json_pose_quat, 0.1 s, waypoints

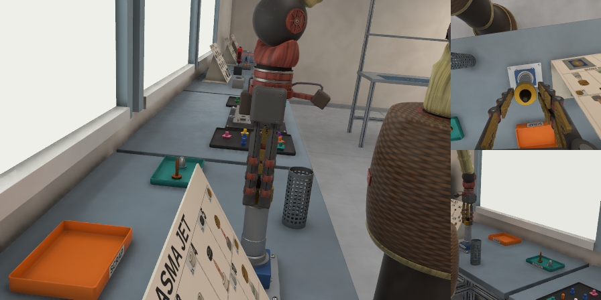R 431 388 187, 1 0 -100, -8 100 0, 58. Camera 349 1022 460, 21 -92 -31, -97 -25 8
{"arm": {"position": [0.431, 0.388, 0.187], "rotation": [0.004, -0.042, 0.999, 0.001], "gripper": 0.058}}

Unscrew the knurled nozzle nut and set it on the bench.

{"arm": {"position": [0.430, 0.389, 0.187], "rotation": [0.001, 0.434, 0.901, 0.000]}}
